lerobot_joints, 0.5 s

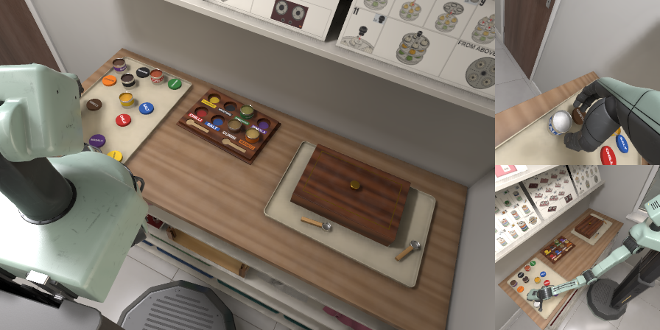R joints -51 49 59 -24 -80 39, 617 557 88, 0 -1 -100, 98 18 -1, 61, tips 19 16 148, 31 95 150, 8 96 150, -13 48 79. Torso joints 645. Base. Camera -108 -279 1075, 54 10 -83, 26 -96 5
{"j1.pos": -50.9, "j2.pos": 48.8, "j3.pos": 59.1, "j4.pos": -23.7, "j5.pos": -79.6, "j6.pos": 38.9, "grip.pos": 53, "thumb_x.pos": 19.2, "thumb_y.pos": 16.2, "thumb_z.pos": 148.3, "index_x.pos": 31.1, "index_y.pos": 95.4, "index_z.pos": 149.6, "middle_x.pos": 7.8, "middle_y.pos": 96.2, "middle_z.pos": 150.0, "ring_x.pos": -13.4, "ring_y.pos": 48.5, "ring_z.pos": 79.4, "t1.pos": 645.1, "forward.pos": 0.0, "left.pos": 0.0, "turn_left.pos": 0.0}

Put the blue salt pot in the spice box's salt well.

{"j1.pos": -51.9, "j2.pos": 50.0, "j3.pos": 54.9, "j4.pos": -24.3, "j5.pos": -76.7, "j6.pos": 41.1, "grip.pos": 53, "thumb_x.pos": 18.5, "thumb_y.pos": 16.1, "thumb_z.pos": 148.1, "index_x.pos": 31.0, "index_y.pos": 94.8, "index_z.pos": 149.6, "middle_x.pos": 7.7, "middle_y.pos": 95.7, "middle_z.pos": 149.3, "ring_x.pos": -13.4, "ring_y.pos": 48.0, "ring_z.pos": 79.3, "t1.pos": 645.1, "forward.pos": 0.0, "left.pos": 0.0, "turn_left.pos": 0.0}
